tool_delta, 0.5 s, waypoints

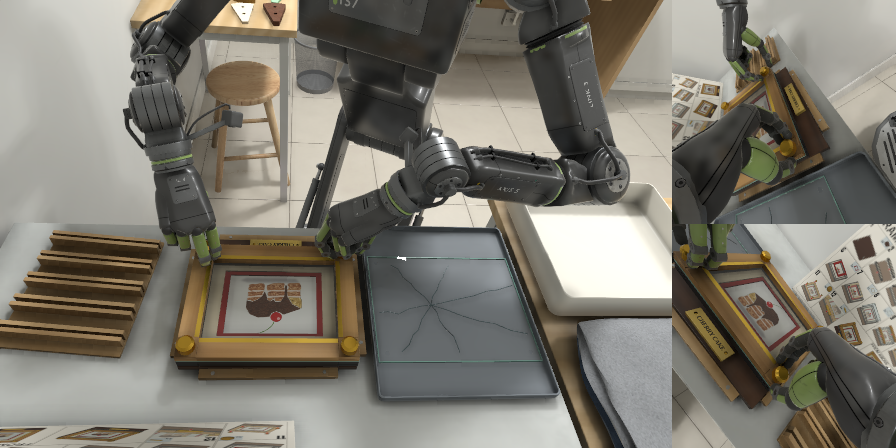R -163 593 465, -1 100 1, 42 1 -91, 30, tips 14 24 124, 24 69 125, 7 70 125, -10 40 60, -22 40 55. L 70 592 473, 0 100 1, 100 0 8, 27, tips 14 -28 124, 24 -70 125, 6 -70 125, -10 -41 58, -22 -40 53. Base. Camera 1452, 7 75 66, 100 -9 0

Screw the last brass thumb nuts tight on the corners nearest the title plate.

R498501501498500392489t501505500i500494500m500493500r500501506l501499504 L500498502500500390491t501497501i500508500m500507500r500501508l501501507 B500499500
